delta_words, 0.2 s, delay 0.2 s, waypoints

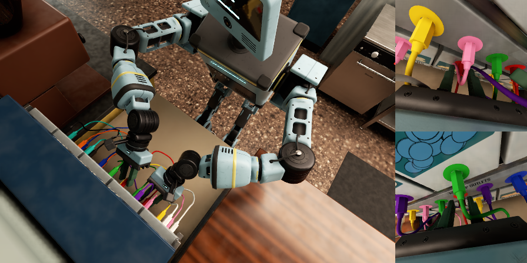R -183 710 174, -29 69 -66, -75 26 61, 28. L -116 776 121, -63 66 -41, -73 -34 59, 28. Base. Camera 899, 6 89 45, 100 -7 0

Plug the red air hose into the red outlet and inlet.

R right 20 up 31 away 30 tipnear 1 open 1 L right 20 up 21 away 20 tipaway 0 B501500500
